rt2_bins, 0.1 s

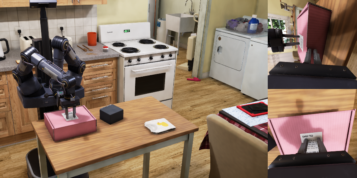R 581 -28 97, 1 0 -100, -2 -100 0, 33. L 427 -19 69, 91 -2 -42, -42 0 -91, 8. Base. Camera 2121 -494 943, -79 47 -38, 50 87 3

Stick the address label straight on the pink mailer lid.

0 125 128 128 128 128 129 179 128 128 128 128 128 128 234 128 128 128
